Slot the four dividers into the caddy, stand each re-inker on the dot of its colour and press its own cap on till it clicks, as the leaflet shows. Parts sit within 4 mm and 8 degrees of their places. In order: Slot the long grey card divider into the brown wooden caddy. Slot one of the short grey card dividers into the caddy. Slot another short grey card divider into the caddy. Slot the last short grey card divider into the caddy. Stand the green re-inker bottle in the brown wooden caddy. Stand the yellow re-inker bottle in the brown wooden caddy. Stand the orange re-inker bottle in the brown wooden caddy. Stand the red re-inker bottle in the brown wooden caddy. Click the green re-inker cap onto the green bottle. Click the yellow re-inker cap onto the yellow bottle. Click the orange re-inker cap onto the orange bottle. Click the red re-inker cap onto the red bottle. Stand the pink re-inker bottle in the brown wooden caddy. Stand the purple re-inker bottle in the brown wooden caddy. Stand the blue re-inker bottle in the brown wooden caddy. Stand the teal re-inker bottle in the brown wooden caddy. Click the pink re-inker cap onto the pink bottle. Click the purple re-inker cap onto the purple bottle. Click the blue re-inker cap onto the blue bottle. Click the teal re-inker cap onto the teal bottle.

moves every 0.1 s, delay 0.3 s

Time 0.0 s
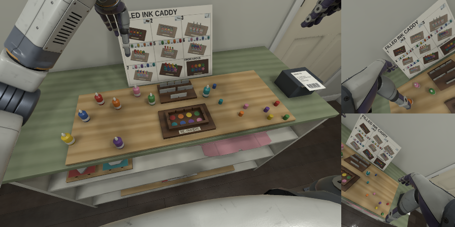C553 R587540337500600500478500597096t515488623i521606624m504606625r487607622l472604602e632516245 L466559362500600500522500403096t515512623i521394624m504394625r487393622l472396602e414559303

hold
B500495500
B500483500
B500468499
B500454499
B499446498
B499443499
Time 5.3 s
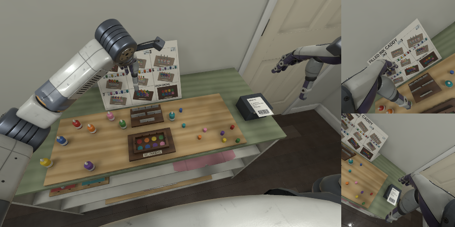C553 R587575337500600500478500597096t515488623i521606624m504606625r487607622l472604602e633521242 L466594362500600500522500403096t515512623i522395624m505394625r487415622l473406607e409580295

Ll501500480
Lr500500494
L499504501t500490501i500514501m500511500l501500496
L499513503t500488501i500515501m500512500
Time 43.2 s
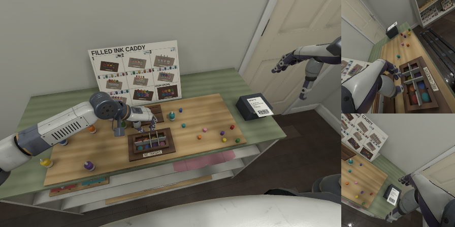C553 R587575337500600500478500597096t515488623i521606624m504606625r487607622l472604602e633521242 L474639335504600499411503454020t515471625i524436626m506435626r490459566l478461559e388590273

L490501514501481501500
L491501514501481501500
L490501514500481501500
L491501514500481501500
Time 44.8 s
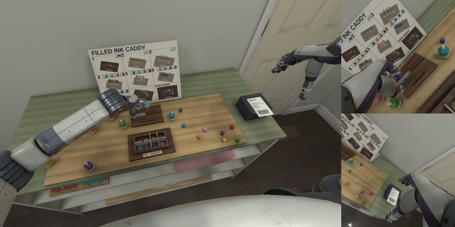C553 R587575337500600500478500597096t515488623i521606624m504606625r487607622l472604602e633521242 L459641358501600501499501400020t515471625i524436626m506436625r490459566l478461559e396598275

L496514506500492500500
L498511503
L499506501500499501500
hold
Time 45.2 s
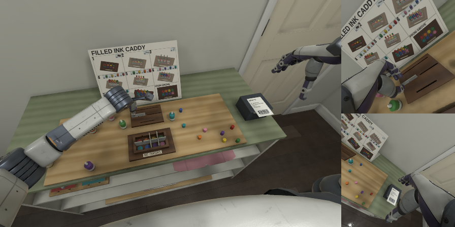C553 R587575337500600500478500597096t515488623i521606624m504606625r487607622l472604602e633521241 L455644362500600500521500402020t515471625i524436626m506436625r490459566l478461559e401600278

hold
hold
hold
hold
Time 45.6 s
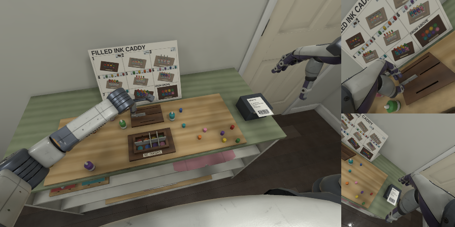C553 R587575337500600500478500597096t515488623i521606624m504606625r487607622l472604602e633521242 L455646363499600500522500403020t515471625i524436626m506436625r490459566l478461559e403601278

L500505500500500499500
L500510500
L500514500
L500513500
L500508499
hold
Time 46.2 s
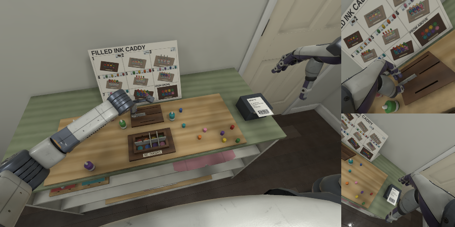C553 R587575337500600500478500597096t515488623i521606624m504606625r487607622l472604602e633521242 L455648363500600500522500403020t515471625i524436626m506436625r490459566l478461559e403602277

L500500500
Lt500494500i500507500m500504501
hold
Lt500494499i500507499m500505500
Lt500494499i500507499m500506499
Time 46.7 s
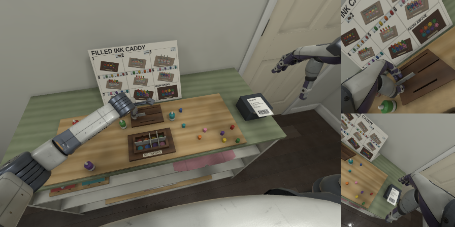C553 R587575337500600500478500597096t515488623i521606624m504606625r487607622l472604602e633521242 L455651363500600500522500403020t515471625i524436626m506436625r490459566l478461559e403603277

Lt500495500i500506500m500506500
Li500505500m500505500
Lt500501500i499501500m500505500
Lt500497499i499503499m500501499
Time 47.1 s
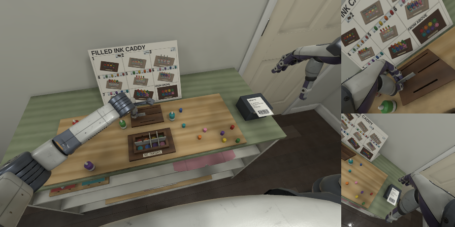C553 R587575337500600500478500597096t515488623i521606624m504606625r487607622l472604602e633521242 L455651363500600500522500403006t516464624i524444625m506442625r490459566l478461559e404603277

Lt500492497i499504498m500502498r500500498l501500499
Lt501490497i499505498r500500497l501500497
L500499500t501490497i499505498m500503499
L500495500r500500497
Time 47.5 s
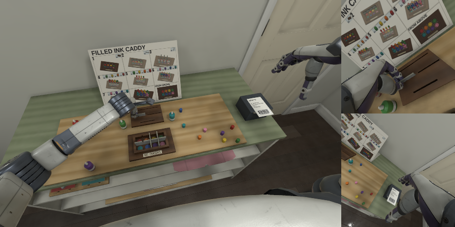C553 R587575337500600500478500597096t515488623i521606624m504606625r487607622l472604602e633521242 L455651363500600500522500403001t515463625i524447626m506447626r490459566l478461559e404603277

L500489500t500492497r500500497l500500498
L500485500i498506498m499503498l500500498
L500484500r500500497l500499498
L500489500e497494504
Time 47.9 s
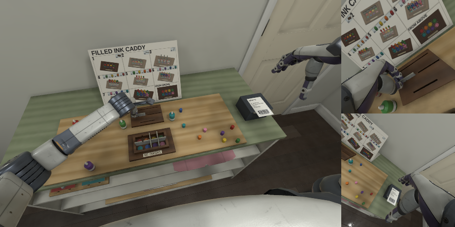C553 R587575337500600500478500597096t515488623i521606624m504606625r487607622l472604602e633521242 L455651363500600500522500403000t515461624i524447626m507446625r490459562l479461556e404603277

Lt501492498r500499497l500499498
hold
hold
L500490499r499499499l500499498
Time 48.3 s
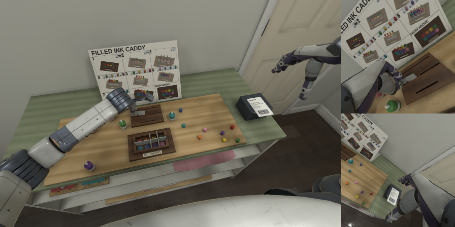C553 R587575337500600500478500597096t515488623i521606624m504606625r487607622l472604602e633521242 L455645363500600500522500403000t515461624i523448626m506446625r490460559l479460554e402601278

L500481498500502500500
L502481494500508500500
L505490489500515500500t502492497r500499499
L506496486500519500500
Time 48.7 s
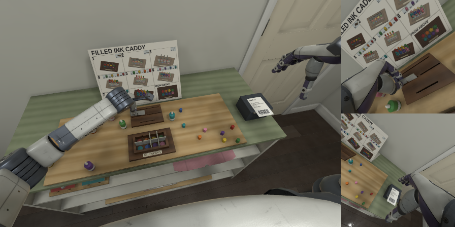C553 R587575337500600500478500597096t515488623i521606624m504606625r487607622l472604602e633521241 L455644362500600500522500403000t515461624i523448626m506446625r490459557l478459552e402600278

L506499485500519500500
L506500485500519500500
L506501485500520500500
L505501486500520500500e486491493
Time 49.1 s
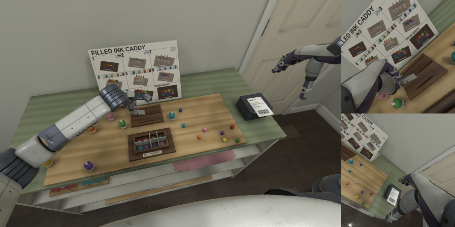C553 R587575337500600500478500597096t515488623i521606624m504606625r487607622l472604602e633521242 L457638359500600500505500400000t515461624i523448626m506446625r490457556l478458551e397598276

L505500486499519499500
L506499486500519499500
L506500485500520500500
L506500485500520500500
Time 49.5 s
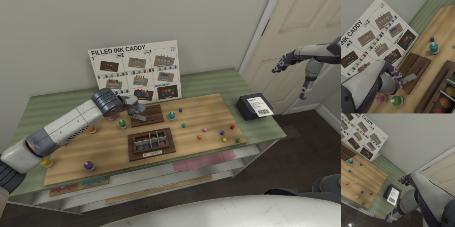C553 R587575337500600500478500597096t515488623i521606624m504606625r487607622l472604602e633521242 L459639353499600500478500402000t515461624i523448626m506446625r490457556l478458551e392596273

L506500486500519500500
L506500486499519499500
L506500486499519499500
L506500486500520500500
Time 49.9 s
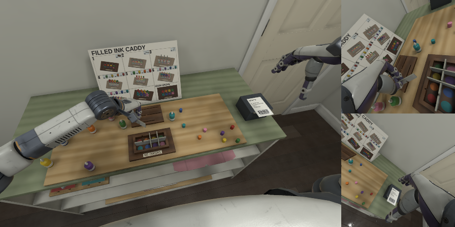C553 R587575337500600500478500597096t515488623i521606624m504606625r487607622l472604602e633521242 L461639347500600500452500412000t515461624i523448626m506446625r490457556l478458551e388593271

L506500486500520500500
L506500485500520500500
L506500485500519500500
L506500486500519500500
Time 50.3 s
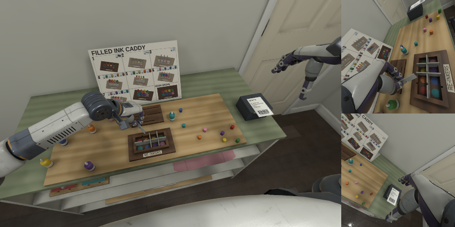C553 R587575337500600500478500597096t515488623i521606624m504606625r487607622l472604602e633521242 L464639341500600500431500428000t515461624i523448626m506446625r490457556l478458551e385591270

L506500486499519500500
L506500486499519500500
L506500486500518499500
L504501489500515499500e501497503
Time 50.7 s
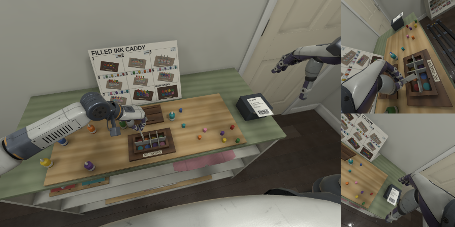C553 R587575337500600500478500597096t515488623i521606624m504606625r487607622l472604602e633521242 L466639335500600501414500449000t515461624i523448626m506446625r490457556l478458551e384589270

L503503492500511500500
hold
L501502498499502500500
Lm500502499
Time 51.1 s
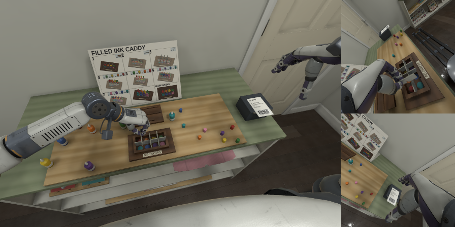C553 R587576337500600500478500597096t515488623i521606624m504606625r487607622l472604602e633521242 L469639330501600500404501472000t515461624i523448626m506446625r490457556l478458551e384588271

L500500500
hold
hold
hold
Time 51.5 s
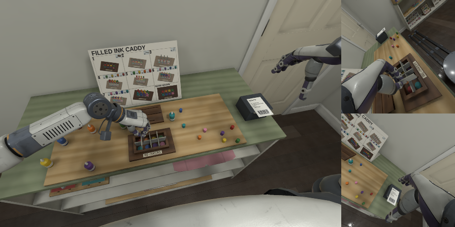C553 R587576337500600500478500597096t515488623i521606624m504606625r487607622l472604602e633521242 L469640329500600500403500477000t515461624i523448626m506446625r490457556l478458551e385588271

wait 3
L500500500500499499500
L500501500500498498500
L499501500500498498500
L499501500500498498500
hold
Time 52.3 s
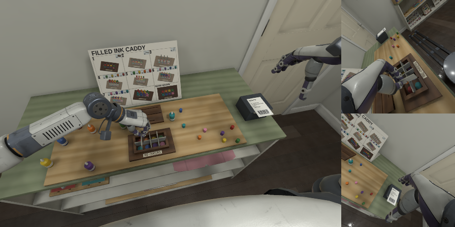C553 R587576337500600500478500597096t515488623i521606624m504606625r487607622l472604602e633521242 L469640329501600500403501476000t515461624i523448626m506446625r490457556l478458551e385588271

L500501500500498499500
L500500500500498499500
L500501500500498498500
L500500500500498498500
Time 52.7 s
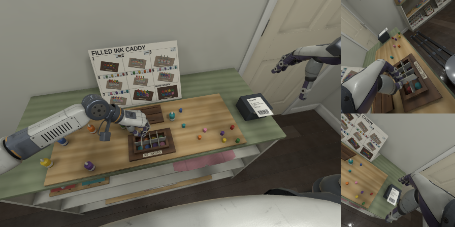C553 R587576337500600500478500597096t515488623i521606624m504606625r487607622l472604602e634521242 L469640329503600500404503474000t515461624i523448626m506446625r490457556l478458551e384589270

L500501500500498498500
L500501500
L500505500500499499500
L500508500
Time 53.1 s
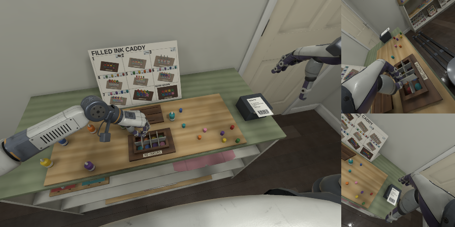C553 R587576337500600500478500597096t515488623i521606624m504606625r487607622l472604602e633521242 L469640329506600500405505471000t515461624i523448626m506446625r490457556l478458551e384589269

L500510499
L500509500
L499507500
L500506500
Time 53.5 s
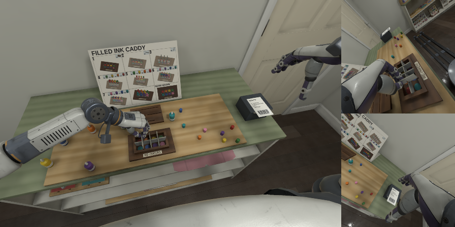C553 R587576337500600500478500597096t515488623i521606624m504606625r487607622l472604602e633521242 L469642329507600500405507470000t515461624i523448626m506446625r490457556l478458551e384590268

L500504500
hold
hold
hold
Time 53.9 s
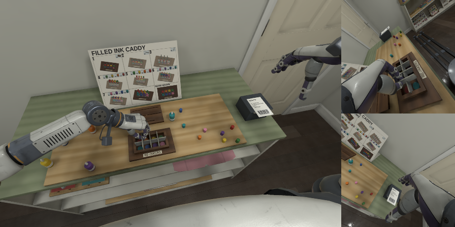C553 R587576337500600500478500597096t515488623i521606624m504606625r487607622l472604602e633521242 L469645329507600500405507470000t515461624i523448626m506446625r490457556l478458551e384592267

hold
L500503500
L500507500
L500509500
